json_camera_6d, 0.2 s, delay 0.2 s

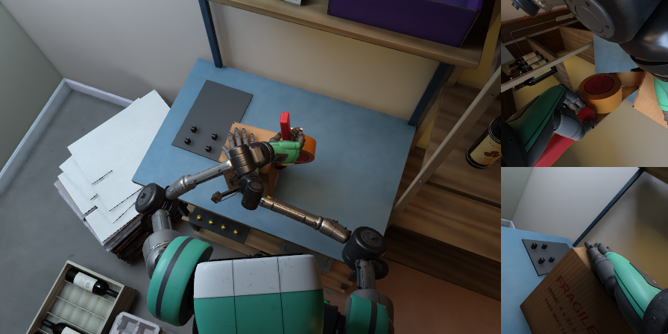R -29 -12 1362, 3 3 100, -24 -97 4, 29, tips 55 105 74, 27 144 96, 5 153 100, -17 145 97, -40 123 86. L 106 -87 1190, 21 -65 73, -88 -45 -15, 14, tips 23 -30 124, 20 -62 127, 4 -55 125, -12 -52 120, -27 -54 109. Base. Camera 1448, -8 -39 -92
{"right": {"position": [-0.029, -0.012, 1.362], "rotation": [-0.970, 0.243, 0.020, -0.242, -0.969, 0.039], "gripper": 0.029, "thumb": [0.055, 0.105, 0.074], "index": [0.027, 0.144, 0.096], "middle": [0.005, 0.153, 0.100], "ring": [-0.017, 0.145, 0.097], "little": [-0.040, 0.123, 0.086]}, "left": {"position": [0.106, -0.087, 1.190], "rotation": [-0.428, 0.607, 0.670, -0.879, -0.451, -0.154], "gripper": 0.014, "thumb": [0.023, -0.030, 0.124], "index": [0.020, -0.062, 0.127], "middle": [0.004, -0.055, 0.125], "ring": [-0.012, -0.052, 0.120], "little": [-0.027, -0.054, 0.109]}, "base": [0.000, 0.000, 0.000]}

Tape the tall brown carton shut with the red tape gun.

{"right": {"position": [-0.027, -0.010, 1.366], "rotation": [-0.971, 0.239, 0.022, -0.237, -0.970, 0.061], "gripper": 0.026, "thumb": [0.055, 0.104, 0.074], "index": [0.025, 0.141, 0.097], "middle": [0.004, 0.150, 0.103], "ring": [-0.018, 0.147, 0.096], "little": [-0.039, 0.123, 0.086]}, "left": {"position": [0.110, -0.083, 1.186], "rotation": [-0.500, 0.555, 0.665, -0.835, -0.514, -0.199], "gripper": 0.000, "thumb": [0.008, -0.061, 0.109], "index": [0.019, -0.034, 0.114], "middle": [0.004, -0.052, 0.124], "ring": [-0.012, -0.050, 0.120], "little": [-0.027, -0.053, 0.108]}, "base": [0.000, 0.000, 0.000]}
